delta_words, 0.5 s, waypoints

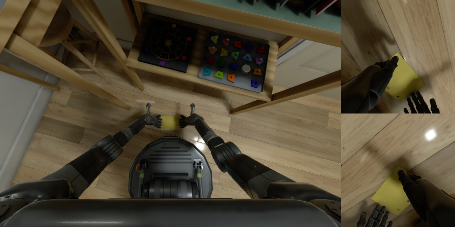R 25 890 89, -92 38 1, 38 92 0, 28, tips 55 104 74, 26 141 101, 4 153 102, -17 145 97, -40 122 85. L -24 890 90, 92 39 0, 39 -92 0, 28, tips 56 -104 74, 26 -141 100, 3 -153 102, -18 -145 97, -40 -122 85. Base. Head 0 52. Camera 990, 0 99 16, 100 0 0

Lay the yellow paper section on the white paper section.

R left 2 up 4 near 2 tipleft 4 close 3t500500500i501502497m501493508r499500500 L right 2 up 5 near 2 tipright 5 close 3t500500500i500497496m503506506r500500500
